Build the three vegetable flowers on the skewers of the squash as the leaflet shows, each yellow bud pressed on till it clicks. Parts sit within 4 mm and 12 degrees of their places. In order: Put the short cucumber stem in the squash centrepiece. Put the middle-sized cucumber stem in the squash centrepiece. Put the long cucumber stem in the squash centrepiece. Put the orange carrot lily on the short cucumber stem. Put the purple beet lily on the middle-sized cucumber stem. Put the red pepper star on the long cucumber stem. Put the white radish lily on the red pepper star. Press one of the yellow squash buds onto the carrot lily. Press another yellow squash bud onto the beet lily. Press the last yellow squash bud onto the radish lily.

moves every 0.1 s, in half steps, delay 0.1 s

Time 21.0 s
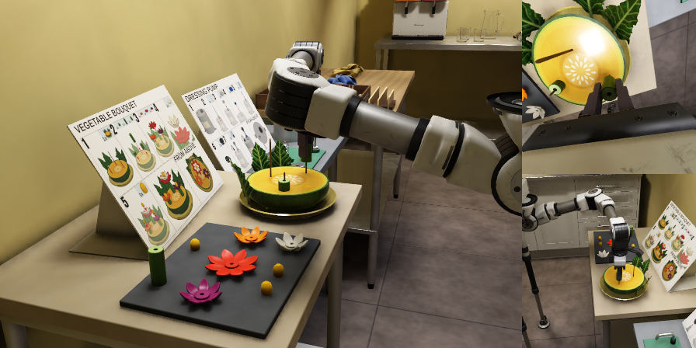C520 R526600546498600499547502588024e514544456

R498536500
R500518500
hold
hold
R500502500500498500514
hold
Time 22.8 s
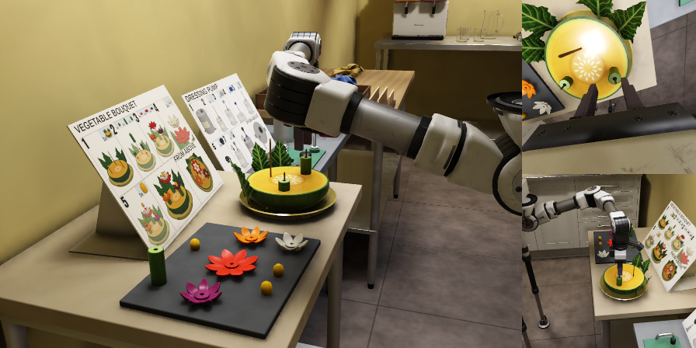C520 R523591542498600500546501589042e514540452

R437502414
R437508414500498498500
R437512414
R437512414498498500500
R437512414498496500500
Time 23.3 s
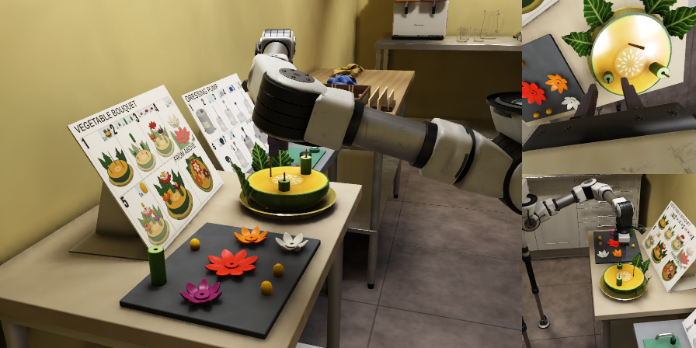C520 R507590520499600500545500589042e510541429

R439510414
R439510414500498500500
R437512414500498500500
R437512414
R437512414500498500500
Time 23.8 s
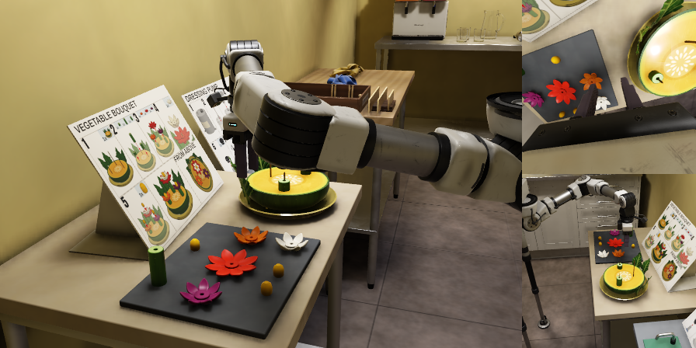C520 R490593496499600500543500590042e510545408

R437510414
R437510414500498500500
R437510416
R437512416500498500500
R437512414500496500500
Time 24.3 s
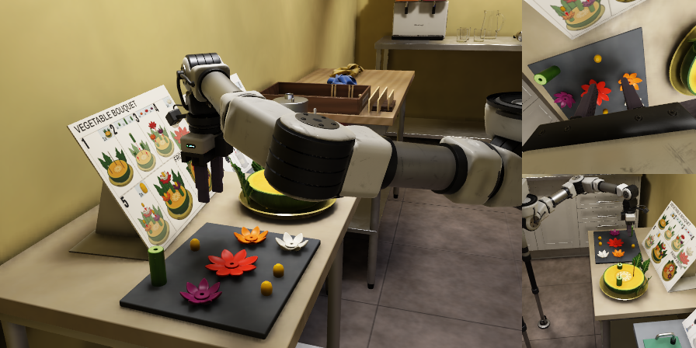C520 R473595473500600500542500591042e514548392

R437512414
R437510414
R440512419500498500500
R456522439
R472528461
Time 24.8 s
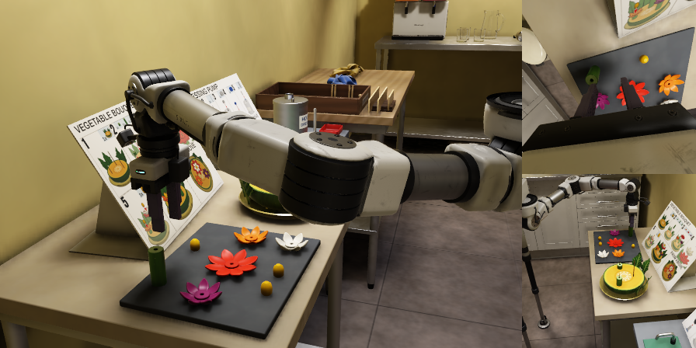C520 R456599450500600501540499592042e518552383

R486520482
hold
hold
hold
R500500500
hold
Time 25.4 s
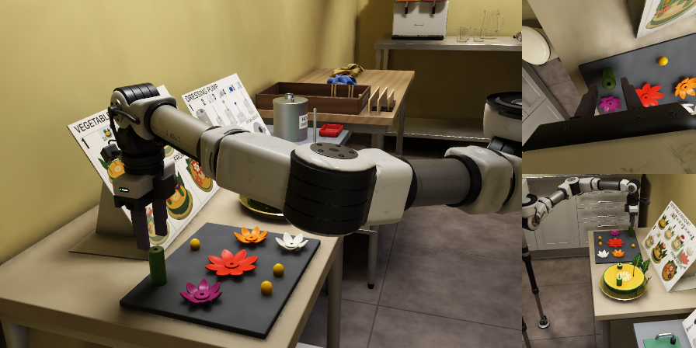C520 R453603444500600500539499592042e518554382

hold
R502522498
R505544497498498502500
R502552498
R500544500
R500526500
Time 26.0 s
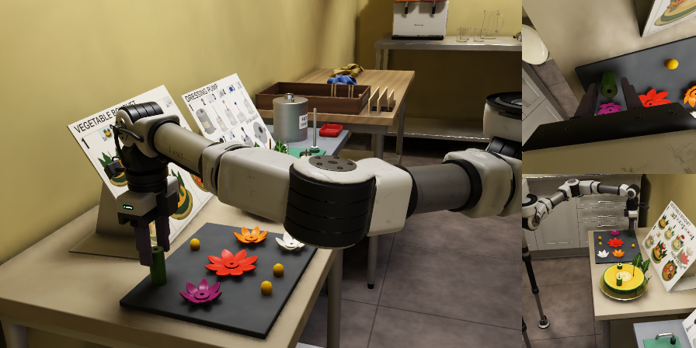C520 R453611444500600499539501592042e518557381

R500510498
hold
hold
R500500502500500500460
R500500502500500500460
R500500500500500500460
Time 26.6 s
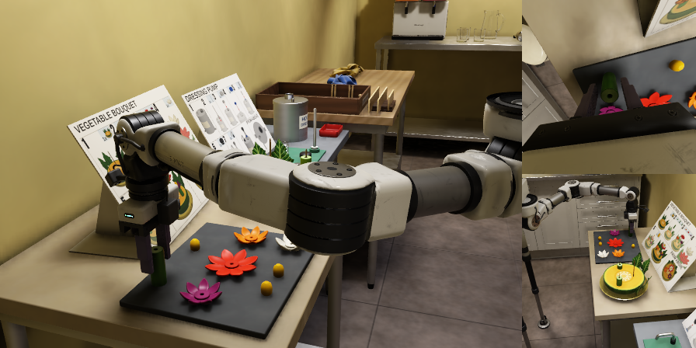C520 R453614444500600499539501592042e518559381

hold
R500498500500500500472
hold
R502494502
R508472512
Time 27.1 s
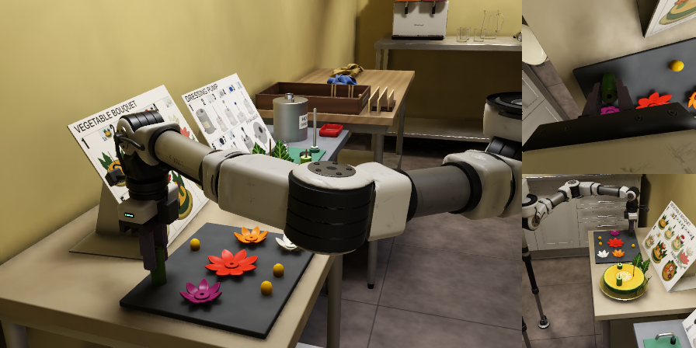C520 R453614444500600499539501592025e518559381

R514448528
R529446554
R542456579
R547464591
R549464591
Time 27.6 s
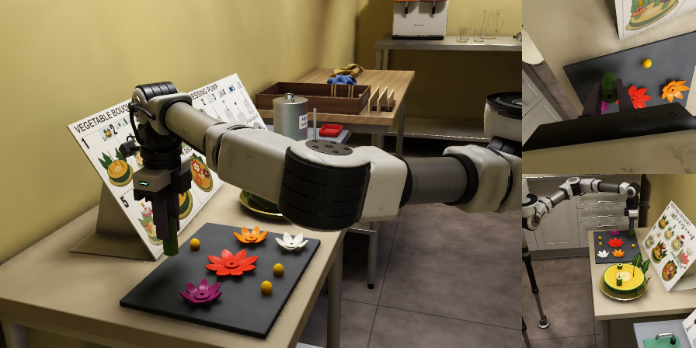C520 R459603455499600499538501592025e516553385

R549464591
R549464591
R549464591
R549464591
R549464591500502500500
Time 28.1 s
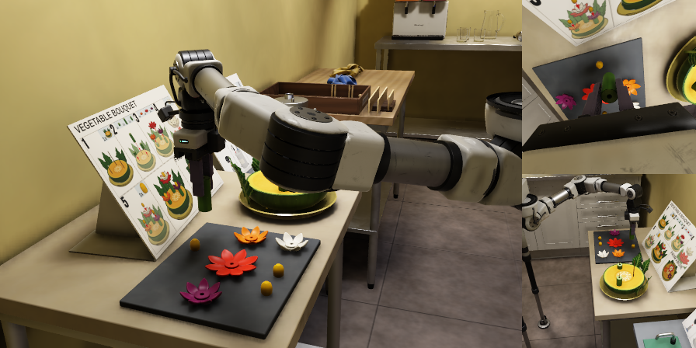C520 R472593480499600499538501592025e512547399

R547464591
R547464591
R548464589
R550464589
R549464591
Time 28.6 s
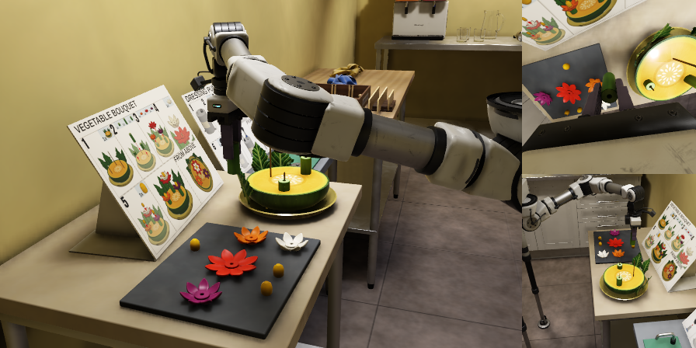C520 R487582507499600499539501592025e510539424

R547464591
R547464591
R549466591
R546470586500500500500
R536488568
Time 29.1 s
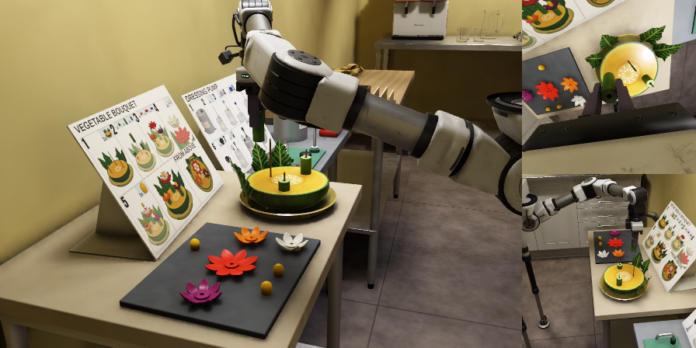C520 R499573530499600499539501592025e513535443

R524504547
R511508523
hold
hold
hold
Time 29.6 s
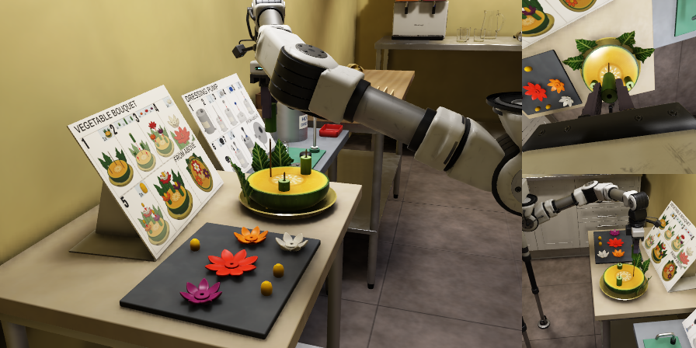C520 R504573541499600499539501592025e517535453

hold
R498514500
R496526501
R496530501
R500530500502500500500
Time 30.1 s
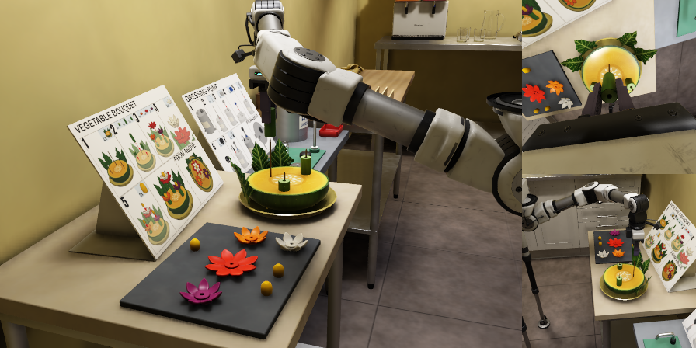C520 R504576541499600499539501592025e516536453

R500540498
R500552500
R500560500
R498560500
R498560500
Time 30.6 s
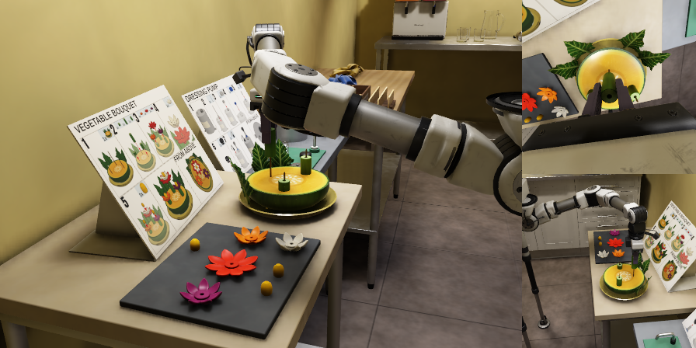C520 R504589541498600500539501592025e513542451

R498556500
R498546500
R500530500
R500516498
hold
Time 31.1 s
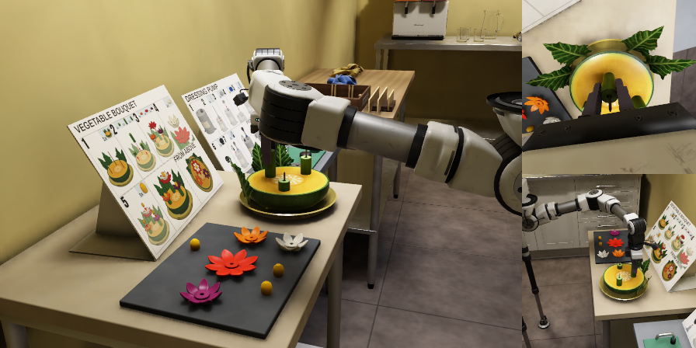C520 R504601541498600500539501592025e511548450

hold
R498500500500500500514
hold
hold
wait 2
R500500500
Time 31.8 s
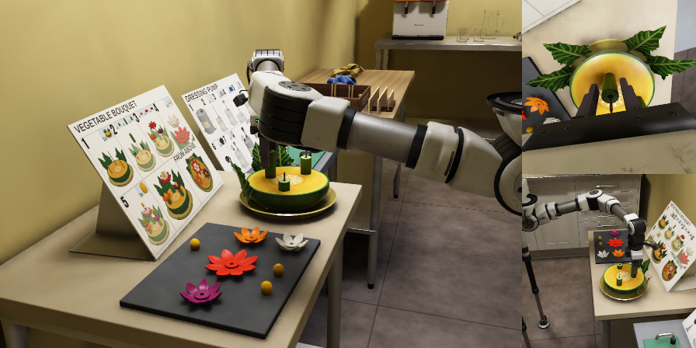C520 R504601540498600500539501592039e511548450

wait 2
R500470500500500500540
R500438500500500500540
R501414494500500500533
R500412484
R492436453
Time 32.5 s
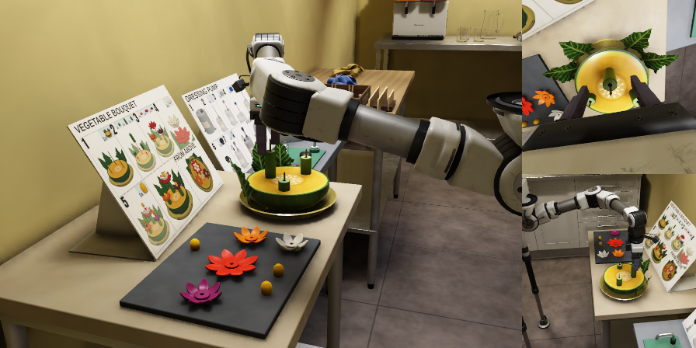C520 R504590540498600500539501592079e513543450

R486470425
R483508412498498500500e485496411
R485536411e485508411
R485548413498498498500e488520409
R485550413
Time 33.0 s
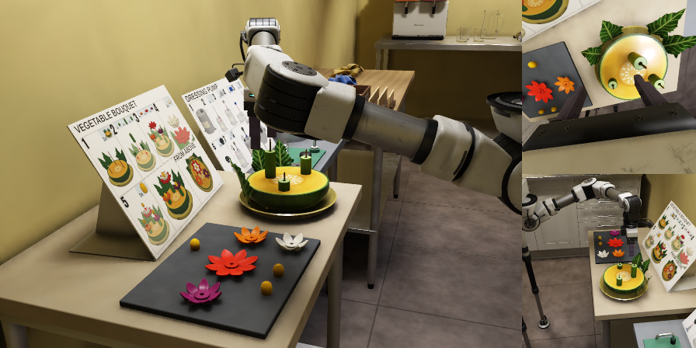C520 R500586519498600500538501592086e510540427

R485550413500498498500
R485550413
R485550413
R485550414498498500500
R486552419
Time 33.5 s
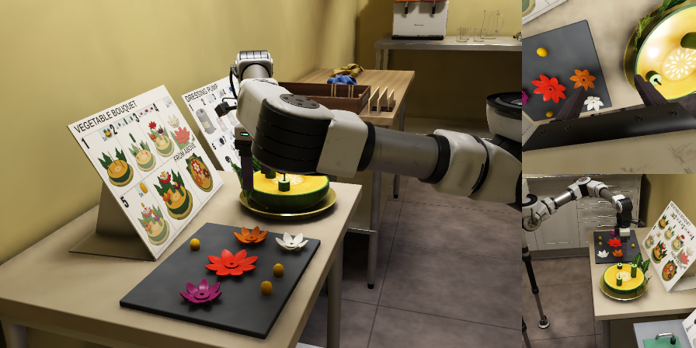C520 R496600495499600500537500593086e511548403

R487554429
R493554451
R496550474
R498530491
hold
